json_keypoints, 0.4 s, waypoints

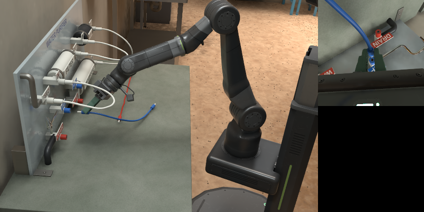R 569 380 126, 44 60 -67, -34 80 50, 12. Base. Camera -177 1373 890, 36 -78 -52, -90 -44 5
{"arm": {"points": [516.1, 308.1, 205.9, 574.8, 367.2, 118.0, 564.0, 393.0, 134.1]}, "base": [0.0, 0.0, 0.000]}

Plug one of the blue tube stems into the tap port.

{"arm": {"points": [538.8, 316.5, 208.2, 595.3, 380.6, 123.4, 588.6, 396.5, 133.3]}, "base": [0.0, 0.2, 0.000]}
